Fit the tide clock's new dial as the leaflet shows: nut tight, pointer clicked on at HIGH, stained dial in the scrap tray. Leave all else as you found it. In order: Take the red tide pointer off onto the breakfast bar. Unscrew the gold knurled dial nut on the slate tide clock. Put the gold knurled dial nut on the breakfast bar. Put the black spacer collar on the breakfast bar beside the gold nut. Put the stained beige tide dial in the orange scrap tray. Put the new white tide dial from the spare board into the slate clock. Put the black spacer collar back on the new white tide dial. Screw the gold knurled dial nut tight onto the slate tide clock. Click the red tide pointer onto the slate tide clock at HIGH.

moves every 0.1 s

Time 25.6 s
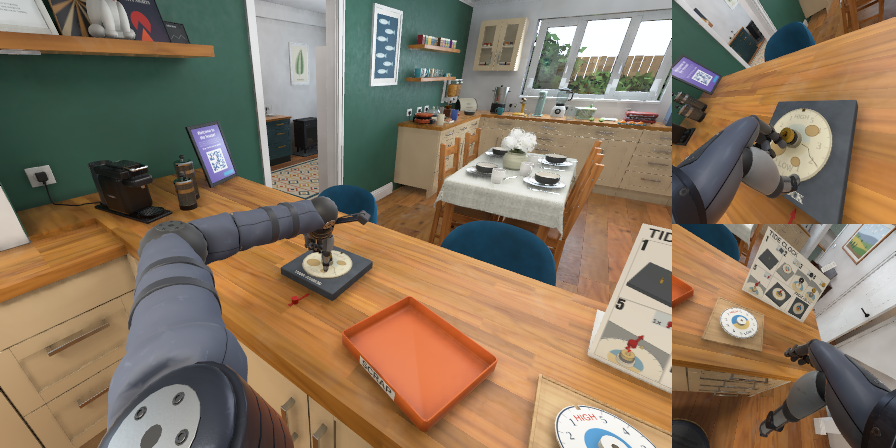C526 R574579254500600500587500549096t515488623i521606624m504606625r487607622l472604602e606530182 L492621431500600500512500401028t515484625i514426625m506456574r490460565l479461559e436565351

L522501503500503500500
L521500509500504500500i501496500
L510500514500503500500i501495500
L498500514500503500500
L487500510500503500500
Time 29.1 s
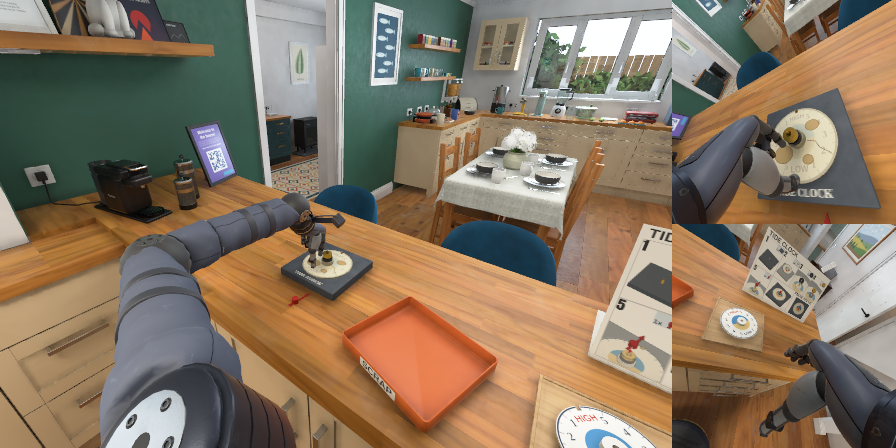C526 R574579254500600500587500549096t515488623i521606624m504606625r487607622l472604602e606530181 L486621434500600500472500404029t515484625i514424626m506456574r490460565l479461560e431569347

L517499488500503500500i500500499e499499500
L522501495500503500500
L523500501500504500500i501496500
L515500508500504500500i501494501
L505500513500503500500
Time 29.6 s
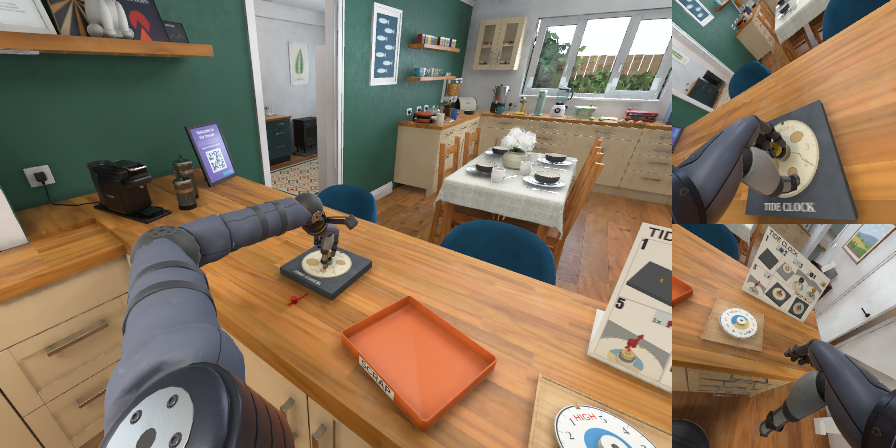C526 R574579254500600500587500549096t515488623i521606624m504606625r487607622l472604602e605530181 L495621433500600500466500406030t515484625i515422625m506456574r490460565l479461560e433566349

L492499514500503500500i500500501
L484499512i500501500
L488500506500501500500
L493501502i498503499
Li498505499
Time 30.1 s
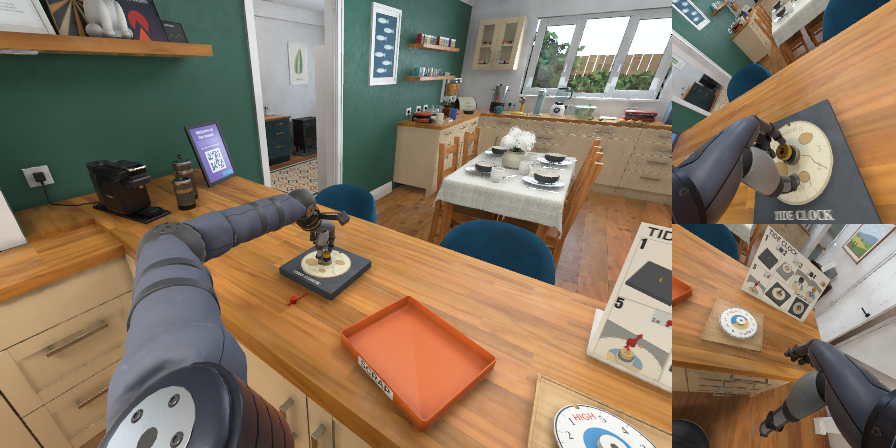C526 R574579254500600500587500549096t515488623i521606624m504606625r487607622l472604602e605530181 L491621438500600500463500407032t515484625i516419626m506456574r490460565l479461560e435565350

hold
Li499507500
Li499508500
Li499509500
Li499510499
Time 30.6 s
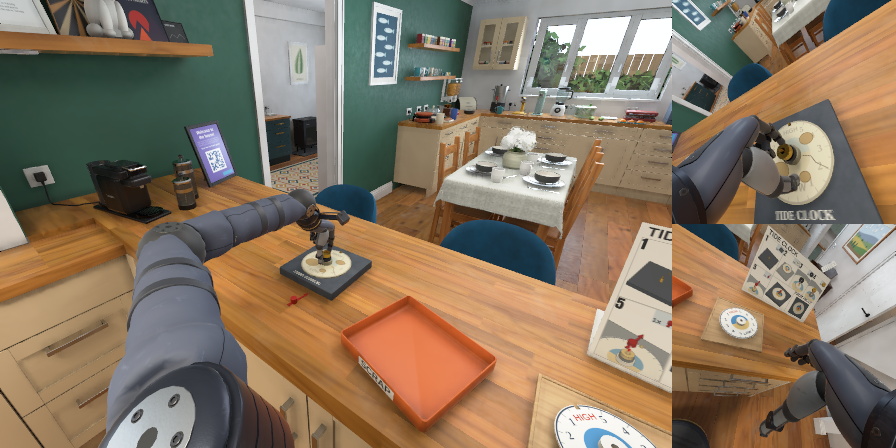C526 R574579254500600500587500549096t515488623i521606624m504606625r487607622l472604602e605530181 L491621438500600500463500407032t515484625i514419626m506456574r490460565l479461560e435565350

Li500510499
Li500511499
Li501511499
L494500498i501512499
L485500498500500500500
L478500497500501500500i501513498
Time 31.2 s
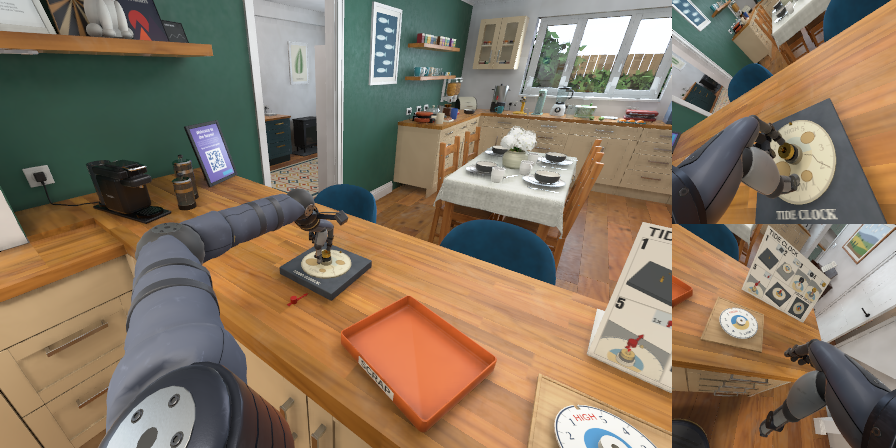C526 R574579254500600500587500549096t515488623i521606624m504606625r487607622l472604602e605530181 L489621438500600501462501407032t515484625i514418626m506456574r490460565l479461560e434566349

L481500491499501500500i501515498
L492499485499502500500i502513498
L506499484i500501500
L517500486500502500500i499492502
L521501492i499491502
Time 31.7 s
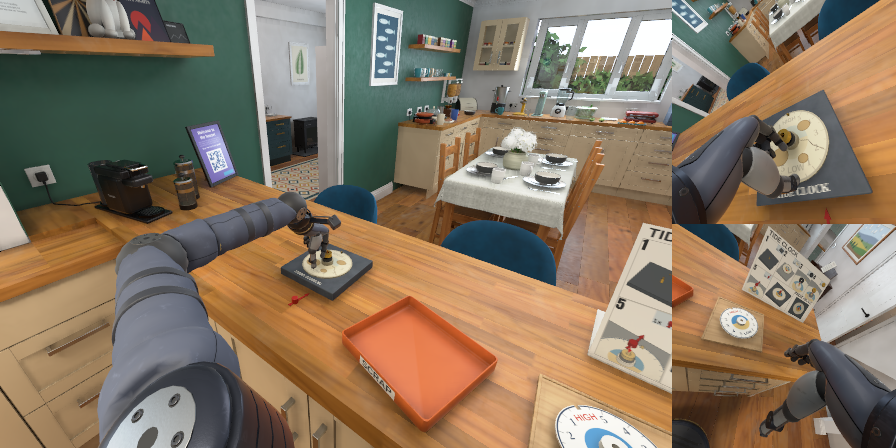C526 R574579254500600500587500549096t515488623i521606624m504606625r487607622l472604602e605530181 L488621432500600500459500409026t515484625i515429625m506456574r490460565l479461560e429568347

R500500500 L519500499500502500500i500494501
L513499507i500494500
L505500512500501500500i500498500
L494500514500502500500
L484499513500502500500
